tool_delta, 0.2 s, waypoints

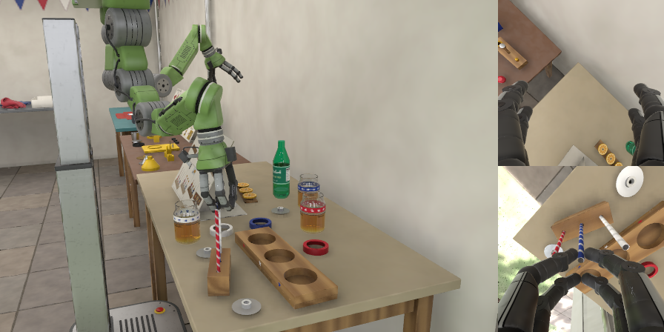R -67 343 959, 14 99 -5, 34 0 94, 6, tips 18 -11 147, 18 12 147, -18 8 146, -18 -8 146. L -108 128 2051, 44 85 30, 83 -26 -49, 126, tips 18 74 147, 18 -74 147, -18 -74 147, -18 74 147. Base. Camera 543, 0 25 97, 100 1 0

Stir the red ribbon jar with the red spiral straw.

R499500500500500500508t500494500i500505500m500507500r500493500 L500500501500500500500 B500500501
